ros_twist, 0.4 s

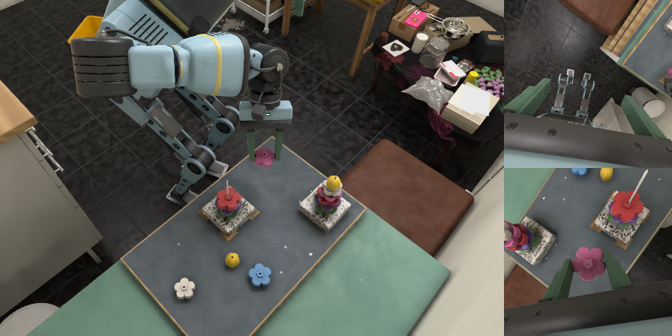R 471 -340 134, 22 -40 -89, -89 -46 -1, 47. L 431 -34 345, 0 0 -100, 0 -100 0, 110. Base. Camera 648 -824 835, -22 52 -83, 90 42 2

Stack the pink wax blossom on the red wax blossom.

right_twist: {linear: {x: -0.038, y: -0.119, z: 0.114}, angular: {x: 0.01, y: 0.01, z: -0.67}}
right_gripper: {position: 0.037}
left_twist: {linear: {x: 0.000, y: 0.000, z: 0.000}, angular: {x: 0.00, y: 0.00, z: 0.00}}
left_gripper: {position: 0.110}
cmd_vel: {linear: {x: 0.000, y: 0.000}, angular: {z: 0.000}}
